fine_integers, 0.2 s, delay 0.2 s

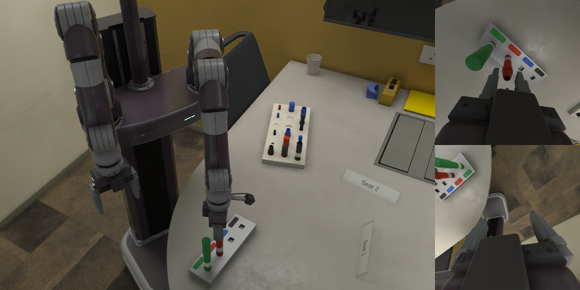R 342 -264 318, 0 0 -100, 0 -100 0, 94. L 469 -21 150, 0 0 -100, -79 62 0, 37. Base. Camera 1148 -443 1184, -64 40 -65, 54 84 -1
34224,-26399,31764,31415,3,-27,9400,46940,-2093,15021,13714,-28258,-26,3717,0,0,0

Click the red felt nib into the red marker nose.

34181,-26418,31774,31417,2,-23,9400,46491,2367,18337,18240,-25592,3,2617,1,7,-1
